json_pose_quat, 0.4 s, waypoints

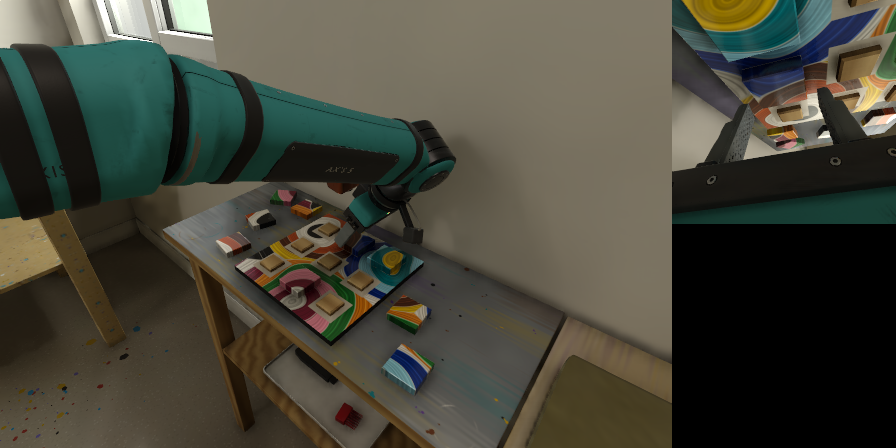R 774 -6 45, 8 53 -85, -99 15 0, 66. Camera 282 -315 448, 68 49 -55, 58 -81 0
{"arm": {"position": [0.774, -0.006, 0.045], "rotation": [0.210, -0.626, 0.729, 0.180], "gripper": 0.066}}

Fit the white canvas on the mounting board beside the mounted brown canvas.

{"arm": {"position": [0.747, 0.157, 0.065], "rotation": [0.226, -0.549, 0.789, 0.160]}}
